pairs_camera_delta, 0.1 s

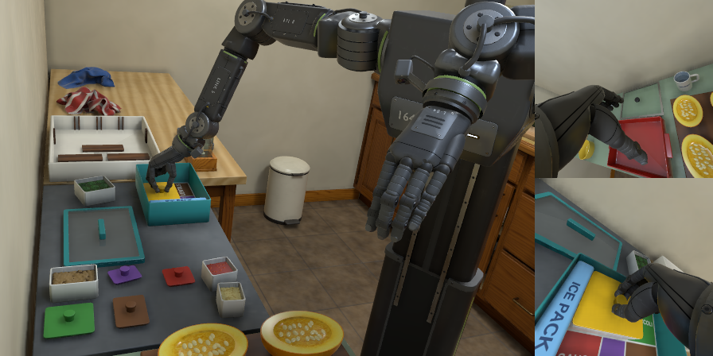R -280 26 1330, -11 92 38, -99 -8 -11, 10, tips 13 25 104, 20 47 105, 5 48 105, -8 36 47, -18 35 43. L 141 35 552, -12 91 40, 61 -25 75, 81, tips 13 10 103, 18 -89 104, 3 -90 105, -11 -90 102, -24 -88 86. Base. Camera 1511, 12 -91 -40

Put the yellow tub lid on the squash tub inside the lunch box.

R: position x=-2 y=+0 z=+0 rotation rx=+0.1 ry=+0.0 rz=+0.1 grip=-10 thumb thumb_x=+1 thumb_y=+13 thumb_z=-3 index index_x=-1 index_y=-7 index_z=-3 middle middle_x=+0 middle_y=-7 middle_z=-3 ring ring_x=+0 ring_y=-1 ring_z=+0 little little_x=+1 little_y=-1 little_z=+1 | L: position x=+1 y=+0 z=+0 | base forward=+0 left=+0 turn_left=+0.0
